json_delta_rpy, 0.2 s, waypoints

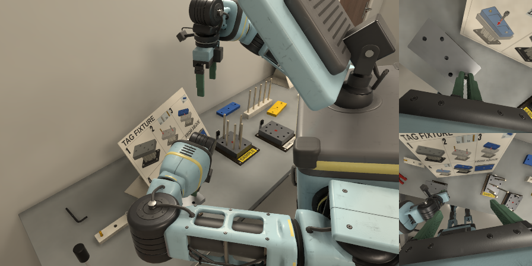R 398 -167 422, 0 0 -100, 0 -100 0, 110. L 395 -8 97, 14 0 -99, 5 -100 0, 9. Base. Camera 174 525 787, 27 -74 -61, -95 -33 -3

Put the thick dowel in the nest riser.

{"right": {"position": {"x": 0.5, "y": -0.1, "z": 0.0}}, "left": {"position": {"x": 0.0, "y": 0.0, "z": -2.9}, "rotation": {"roll": 0.1, "pitch": 0.3, "yaw": 0.0}, "grip": 0.00}, "base": {"forward": 0.0, "left": 0.1, "turn_left": 0.0}}
